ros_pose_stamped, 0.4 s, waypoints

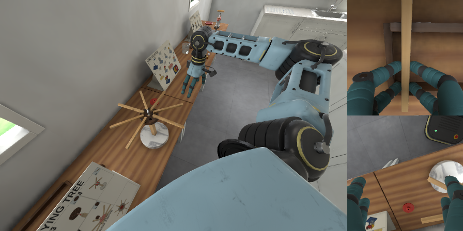R 442 -390 339, -1 0 -100, -26 97 0, 112, tips 18 -66 131, 19 67 131, -19 66 131, -19 -66 131. L 301 618 38, 0 0 -100, 49 -87 0, 8, tips 19 13 131, 19 -11 131, -19 -12 131, -19 12 131. Base. Camera 113 -40 739, 48 -33 -81, -56 -83 0
right_pose: {position: {x: 0.4425, y: -0.3897, z: 0.3391}, orientation: {x: 0.131, y: -0.991, z: -0.002, w: 0.005}}
right_gripper: {position: 0.1117}
right_thumb: {thumb_x: 0.0183, thumb_y: -0.0663, thumb_z: 0.1313}
right_index: {index_x: 0.0186, index_y: 0.0666, index_z: 0.1315}
right_middle: {middle_x: -0.0186, middle_y: 0.0658, middle_z: 0.1315}
right_ring: {ring_x: -0.0186, ring_y: -0.0658, ring_z: 0.1311}
left_pose: {position: {x: 0.3006, y: 0.6183, z: 0.0384}, orientation: {x: -0.967, y: -0.254, z: 0.001, w: 0.001}}
left_gripper: {position: 0.0078}
left_thumb: {thumb_x: 0.0186, thumb_y: 0.0126, thumb_z: 0.1307}
left_index: {index_x: 0.0186, index_y: -0.0114, index_z: 0.1310}
left_middle: {middle_x: -0.0186, middle_y: -0.0116, middle_z: 0.1310}
left_ring: {ring_x: -0.0186, ring_y: 0.0123, ring_z: 0.1308}
base: {forward: 0.0000, left: 0.0000, turn_left: 0.000}

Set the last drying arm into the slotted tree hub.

right_thumb: {thumb_x: 0.0182, thumb_y: -0.0662, thumb_z: 0.1309}
right_index: {index_x: 0.0186, index_y: 0.0665, index_z: 0.1315}
right_middle: {middle_x: -0.0186, middle_y: 0.0659, middle_z: 0.1310}
right_ring: {ring_x: -0.0186, ring_y: -0.0659, ring_z: 0.1310}
left_pose: {position: {x: 0.3019, y: 0.6160, z: 0.0769}, orientation: {x: -0.966, y: -0.258, z: 0.001, w: 0.001}}
left_gripper: {position: 0.0000}
left_thumb: {thumb_x: 0.0186, thumb_y: 0.0018, thumb_z: 0.1251}
left_index: {index_x: 0.0186, index_y: 0.0066, index_z: 0.1222}
left_middle: {middle_x: -0.0186, middle_y: 0.0064, middle_z: 0.1220}
left_ring: {ring_x: -0.0186, ring_y: -0.0069, ring_z: 0.1213}
